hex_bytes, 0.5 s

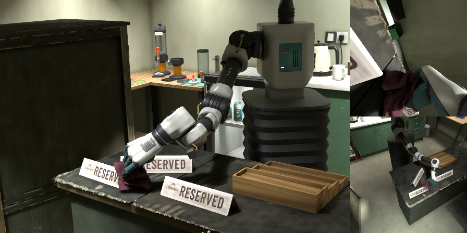R -160 552 1407, -49 76 43, -66 -1 -75, 21, tips 6 23 124, 14 73 125, 7 45 63, -10 43 56, -22 42 51. Base. Camera 600, -1 26 97, 100 5 0

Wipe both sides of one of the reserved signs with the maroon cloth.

6517F796E800800800F10800800800800800800800800800800800800800800800801802808
